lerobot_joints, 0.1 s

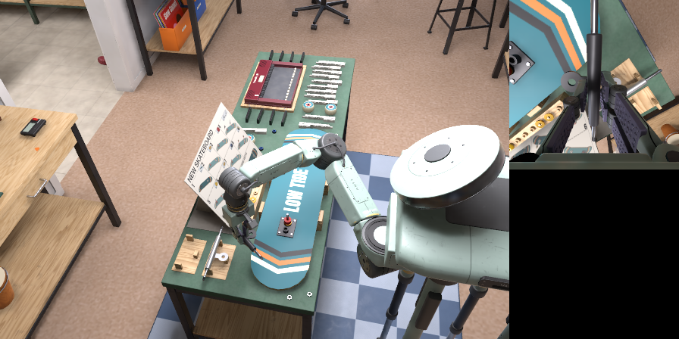R joints 59 111 -69 106 -64 102 -86, 655 -2 166, 0 1 -100, 64 77 1, 17. Torso joints 600. Base. Camera 336 786 1346, 21 -66 -72, -97 -24 -7
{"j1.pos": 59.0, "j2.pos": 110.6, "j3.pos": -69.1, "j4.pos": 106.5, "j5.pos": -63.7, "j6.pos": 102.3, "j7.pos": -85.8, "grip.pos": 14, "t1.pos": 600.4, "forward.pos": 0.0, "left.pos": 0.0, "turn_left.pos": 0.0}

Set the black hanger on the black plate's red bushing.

{"j1.pos": 63.3, "j2.pos": 108.5, "j3.pos": -65.1, "j4.pos": 111.0, "j5.pos": -62.6, "j6.pos": 105.2, "j7.pos": -94.5, "grip.pos": 8, "t1.pos": 600.5, "forward.pos": 0.0, "left.pos": 0.0, "turn_left.pos": 0.0}
